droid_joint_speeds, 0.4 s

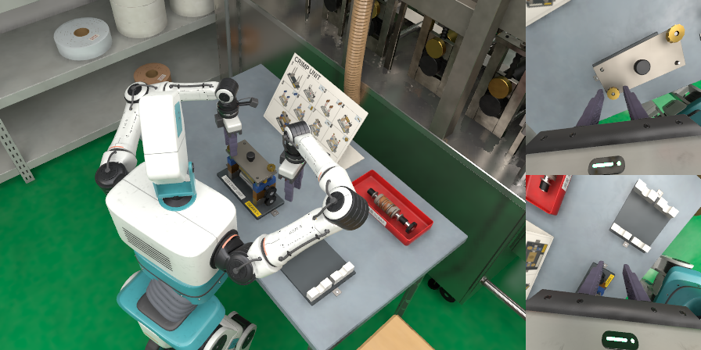R joints 146 37 -127 112 -49 79 141, 382 -177 217, 0 0 -100, -100 -9 0, 46. L joints 100 31 -81 97 101 -103 -147, 448 120 179, 0 0 -100, -58 -81 0, 46. Torso joints 337. Base. Camera -439 -624 1422, 53 36 -77, 57 -82 0

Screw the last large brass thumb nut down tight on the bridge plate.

[0.00, 0.00, 0.00, 0.00, 0.00, 0.00, 0.00, 0.64, 0.05, -0.02, 0.04, -0.04, 0.04, -0.06, -0.01, 0.64, 0.000, 0.000, 0.000, 0.000]
